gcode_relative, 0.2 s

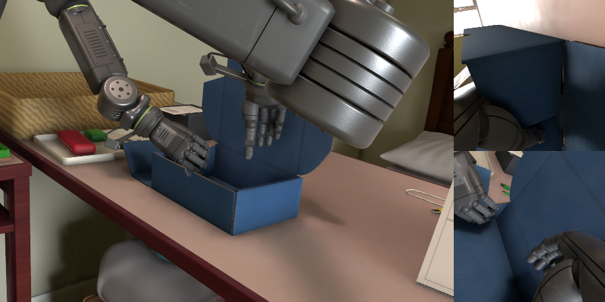R 508 -56 926, 0 0 -100, 74 67 0, 66, tips 12 0 105, 18 78 105, 4 79 105, -11 79 102, -23 80 90. L 527 115 835, 82 1 -57, 6 99 11, 0, tips 16 -37 105, 19 -48 106, 3 -44 104, -11 -40 102, -23 -41 92. Base. Camera -1 -614 1124, 61 74 -27, 79 -61 10

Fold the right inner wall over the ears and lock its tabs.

T1 G91 G1 X1.2 Y8.9 Z-14.3 A0.0 B0.0 C-7.2 S65.7
T2 M100 (thumb) 4.1 16.2 6.1
T2 M100 (index) 2.1 -11.2 4.1
T2 M100 (middle) -0.1 -6.1 2.1
T2 M100 (ring) -0.9 -3.0 1.0
T2 M100 (little) -0.1 -1.0 0.0
